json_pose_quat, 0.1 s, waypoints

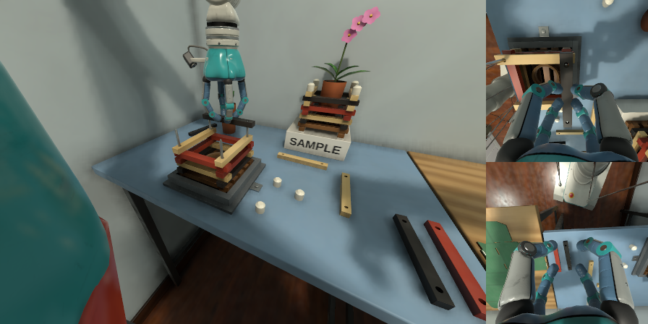R 301 -58 164, 1 0 -100, 50 86 1, 44, tips 0 -28 123, 28 0 123, 0 29 123, -28 0 123. L 372 351 132, -1 2 -100, 47 88 2, 19, tips 0 16 122, 17 0 123, 0 -16 122, -17 0 122. Base. Head 45 33. Camera 140 63 245, 59 59 -54, 71 -71 0
{"right": {"position": [0.301, -0.058, 0.164], "rotation": [0.004, 0.261, 0.965, 0.003], "gripper": 0.044, "thumb": [0.000, -0.028, 0.123], "index": [0.028, 0.000, 0.123], "middle": [0.000, 0.029, 0.123], "ring": [-0.028, 0.000, 0.123]}, "left": {"position": [0.372, 0.351, 0.132], "rotation": [0.006, -0.244, -0.970, -0.010], "gripper": 0.019, "thumb": [0.000, 0.016, 0.122], "index": [0.017, 0.000, 0.123], "middle": [0.000, -0.016, 0.122], "ring": [-0.017, 0.000, 0.122]}, "base": [0.000, 0.000, 0.000], "head": [0.786, 0.575]}

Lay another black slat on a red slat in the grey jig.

{"right": {"position": [0.301, -0.059, 0.164], "rotation": [0.005, 0.260, 0.966, 0.004], "gripper": 0.043, "index": [0.029, 0.000, 0.123], "ring": [-0.029, 0.000, 0.123]}, "left": {"position": [0.372, 0.352, 0.116], "gripper": 0.005, "thumb": [0.000, 0.002, 0.114], "index": [-0.004, 0.002, 0.111], "middle": [0.001, 0.004, 0.111], "ring": [0.002, 0.002, 0.111]}}
